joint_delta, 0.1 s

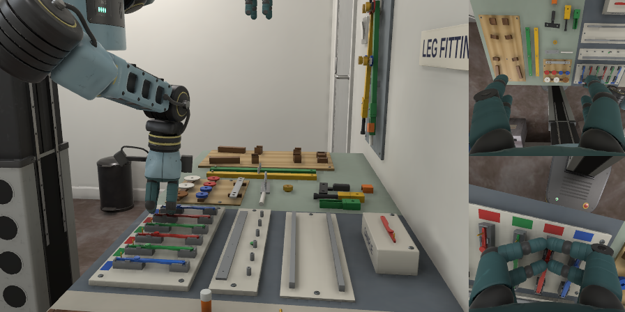R joints 44 53 -93 121 48 -75 -27, 269 -172 10, -8 -2 -100, -22 98 0, 0, tips 19 -7 108, 19 6 109, -19 8 109, -19 -8 109. L joints 114 39 -92 102 -69 99 -25, 434 125 409, 0 0 -100, 0 -100 0, 112, tips 19 66 131, 19 -66 131, -19 -66 131, -19 66 131. Torso joints 800. Base. Camera 515 -957 316, -13 97 -23, 99 13 -1

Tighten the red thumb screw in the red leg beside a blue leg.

R440499566499492506848500t500500500i500499500m500498499r500502499 L500500500499500500500500 B500500500
